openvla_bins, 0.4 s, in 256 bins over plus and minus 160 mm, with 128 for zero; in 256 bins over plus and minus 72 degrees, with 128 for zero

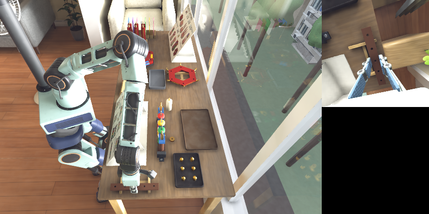R -113 340 869, -2 66 75, 2 75 -66, 27. Base. Camera 921, 2 -66 -75

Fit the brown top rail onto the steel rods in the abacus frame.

130 89 84 128 125 124 30 128 128 128
